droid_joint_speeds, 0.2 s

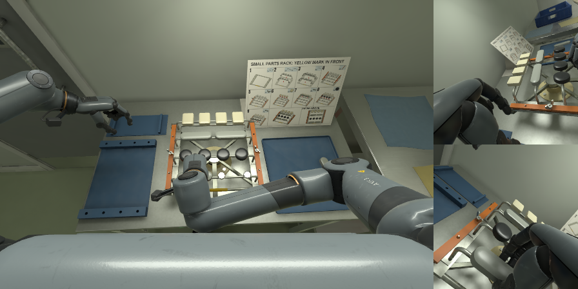R joints 38 24 -93 118 -3 -97 100, 344 74 157, 2 -1 -100, 100 6 2, 27, tips 17 24 124, 25 68 125, 6 68 125, -13 41 58. L joints 17 85 -32 104 123 -48 -45, 493 322 231, -12 -23 -97, -64 76 -11, 24, tips 17 -18 124, 26 -74 125, 6 -44 75, -13 -40 66. Torso joints 869. Base. Head 0 60. Camera 117 0 753, 50 0 -87, 0 -100 0

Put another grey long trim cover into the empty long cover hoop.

[0.00, 0.00, 0.00, 0.00, 0.00, 0.00, 0.00, 0.72, -0.002, -0.034, 0.006, 0.000, 0.015, 0.005, 0.000, 0.018, 0.010, 0.000, 0.000, 0.000, 0.00, 0.00, 0.00, 0.00, 0.00, 0.00, 0.00, 0.75, 0.000, 0.000, 0.000, 0.000, 0.000, 0.000, 0.000, 0.000, 0.000, 0.000, 0.000, 0.000, 0.000, 0.000, 0.000, 0.00, 0.00, 0.00]
